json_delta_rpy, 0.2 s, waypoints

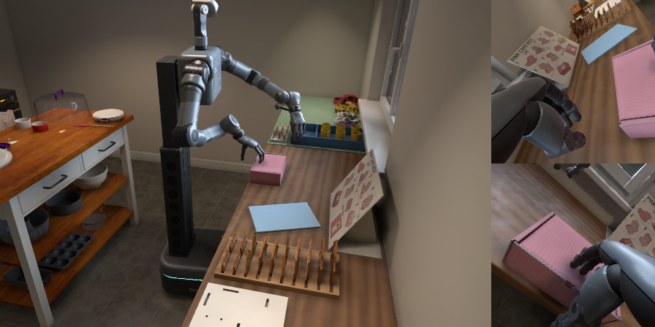R 324 -112 81, 6 -2 -100, 99 -12 6, 84, tips 17 -3 124, 28 97 125, 6 98 124, -17 97 121. L 546 16 162, 5 -12 -99, -35 93 -13, 16, tips 16 -31 124, 25 -63 124, 6 -63 125, -13 -40 67. Base. Camera 449 -1839 891, -8 90 -44, 99 10 2

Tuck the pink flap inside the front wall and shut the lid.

{"right": {"position": {"x": -0.3, "y": 0.0, "z": -4.7}, "rotation": {"roll": 0.0, "pitch": 0.1, "yaw": 0.0}, "grip": 0.87, "thumb": {"thumb_x": -0.2, "thumb_y": -0.8, "thumb_z": -0.7}, "index": {"index_x": -0.1, "index_y": -0.3, "index_z": -0.1}, "middle": {"middle_x": 0.0, "middle_y": -0.9, "middle_z": 0.5}, "ring": {"ring_x": 0.0, "ring_y": -0.4, "ring_z": -0.3}}, "left": {"position": {"x": 0.7, "y": -0.7, "z": 0.5}, "index": {"index_x": -0.3, "index_y": -0.2, "index_z": 0.0}, "middle": {"middle_x": 0.0, "middle_y": -0.1, "middle_z": 0.2}, "ring": {"ring_x": -0.1, "ring_y": -0.2, "ring_z": 0.0}}}
